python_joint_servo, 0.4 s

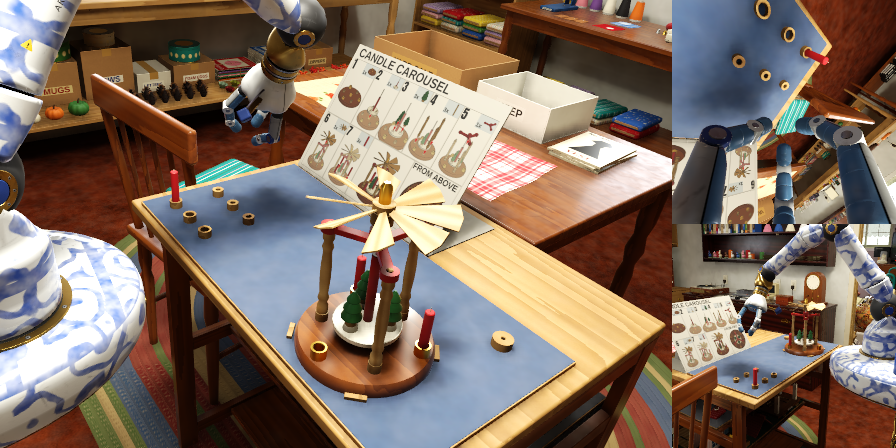R joints -29 31 -17 99 49 59 -114, 497 262 187, -7 52 -85, -15 84 52, 30, tips 0 -23 146, 20 12 146, -20 11 147. Torso joints 520. Base. Camera 82 -640 606, 48 70 -52, 85 -52 9
arm.servo_j([-0.510, 0.538, -0.300, 1.724, 0.850, 1.024, -1.995])
arm.gripper.move(0.030)
arm.move_thumb(0.000, -0.023, 0.146)
arm.move_index(0.020, 0.012, 0.146)
arm.move_middle(-0.020, 0.011, 0.147)
torso.move(0.520)
base.move(0.000, 0.000, 0.000)

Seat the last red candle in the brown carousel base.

arm.servo_j([-0.586, 0.429, -0.196, 2.059, 0.963, 0.781, -2.082])
arm.move_middle(-0.019, 0.011, 0.146)
